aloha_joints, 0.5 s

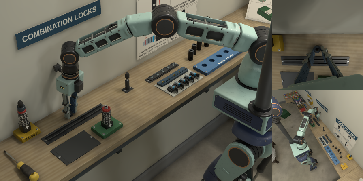R joints -45 69 2 47 -6 59 33, 535 490 27, 11 2 -99, 26 -97 0, 28. Torso joints 417. Base. Camera -614 1270 1154, 57 -56 -60, -71 -71 0
[-0.782, 1.205, 0.031, 0.825, -0.104, 1.021, 0.583, 0.20, 0.417, 0.000, 0.000, 0.000]

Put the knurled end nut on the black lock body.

[-0.775, 1.126, 0.045, 0.855, -0.108, 1.066, 0.530, 0.16, 0.417, 0.000, 0.000, 0.000]
